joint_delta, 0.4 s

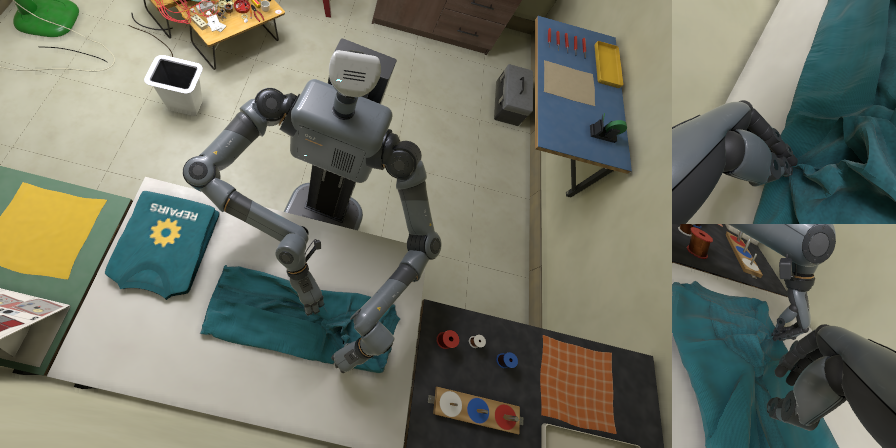R joints 69 38 -76 110 45 -51 47, 534 119 122, 6 8 -99, 64 76 11, 26, tips 17 25 123, 25 68 125, 6 68 124, -14 68 121. L joints 33 44 -24 85 58 -70 -11, 649 284 33, -11 7 -99, -82 55 13, 0, tips 13 -44 123, 24 -48 124, 6 -53 125, -13 -49 121. Torso joints 623. Base. Camera 781 128 1324, -40 -2 -92, -35 93 13

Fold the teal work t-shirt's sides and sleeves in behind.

R500500500500500500500501t500500500i500500500m500500500r500500500 L502499500497501500499530t503520500i502478500m500484499r498482499 B500500500
